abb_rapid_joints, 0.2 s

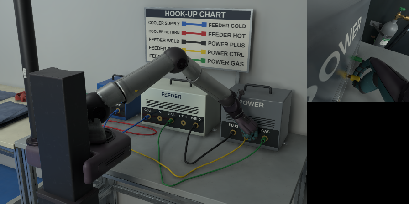R joints 32 67 7 58 139 -30 -77, 687 -373 883, 41 17 -90, -4 -98 -21, 12, tips 14 32 124, 24 58 126, 7 60 125, -10 43 56, -22 42 51. Torso joints 734. Base. Camera -824 -766 1547, 82 49 -31, 51 -86 -2
MoveAbsJ [32.3,66.9,6.8,58.4,138.7,-30.3,-77.0], vmax, fine, tool0;
g_MoveTo 12.1;
Set_thumb [14.2,31.9,124.1];
Set_index [23.7,58.0,125.7];
Set_middle [6.7,60.0,125.3];
Set_ring [-9.8,42.7,56.1];
Set_little [-21.9,41.9,51.0];
Set_torso [734.2];
Set_base [0.0,0.0,0.0];

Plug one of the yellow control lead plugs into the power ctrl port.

MoveAbsJ [32.2,67.7,7.4,56.7,138.9,-31.1,-77.6], vmax, fine, tool0;
g_MoveTo 0.6;
Set_thumb [17.1,56.0,115.1];
Set_index [21.3,45.8,121.2];
Set_middle [5.8,48.3,119.4];
Set_ring [-9.9,42.9,56.0];
Set_little [-21.5,41.9,50.9];
